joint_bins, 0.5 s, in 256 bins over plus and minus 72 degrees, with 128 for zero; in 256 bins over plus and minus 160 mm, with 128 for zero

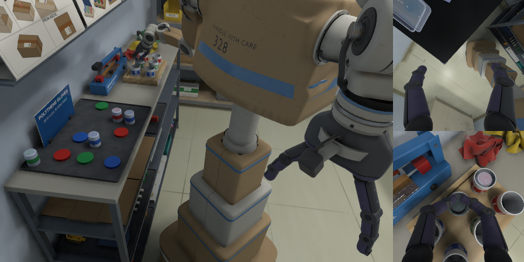R joints -26 23 87 71 -27 -47 132, -52 -831 91, 0 -64 -77, -100 1 -1, 5, tips 0 -11 146, 0 11 146. L joints -19 147 18 107 -58 45 -130, 349 397 418, 0 0 -100, 0 -100 0, 126, tips 0 75 146, 0 -74 147. Torso joints 660. Base. Camera 638 462 722, -53 -58 -62, -77 63 6

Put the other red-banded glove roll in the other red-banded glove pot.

128 128 132 133 123 123 130 13 128 128 128 128 128 128 128 128 128 128 128 128 128 255 128 128 128 128 128 128 128 128 128 128
